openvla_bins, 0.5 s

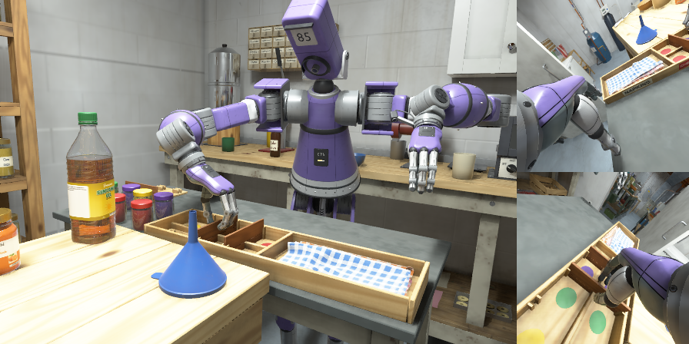R -94 116 866, -1 98 18, 92 8 -39, 26, tips 15 26 125, 21 67 125, 4 68 126, -13 68 122. L 360 28 842, -6 99 10, 39 -7 92, 96, tips 15 12 123, 21 -106 124, 4 -106 125, -12 -107 121. Base. Camera 333, 3 -98 -18

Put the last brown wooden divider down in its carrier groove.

113 93 145 127 164 136 70 128 128 128 128 128 128 128 128 128 128 128 128 128 128 128 128 128 128 255 128 128 128 128 128 128 128 128 128 128 128 128 128 128 128
